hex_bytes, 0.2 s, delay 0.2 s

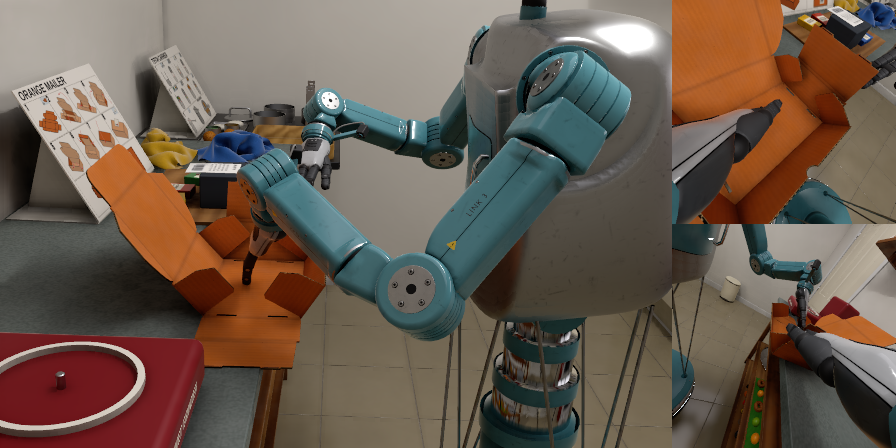R -21 451 1370, 8 97 -22, -34 -18 -92, 28, tips 55 104 74, 27 143 97, 4 151 106. L -38 455 1105, 64 64 43, 77 -54 -35, 30, tips 56 -104 74, 27 -145 96, 4 -154 101. Base. Camera 1317, 1 33 94, 100 -4 0

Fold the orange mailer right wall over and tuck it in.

7FD8097FC800800800B298008008008008008008018007EA800800800800800800B44800800800800800800802816812800800800
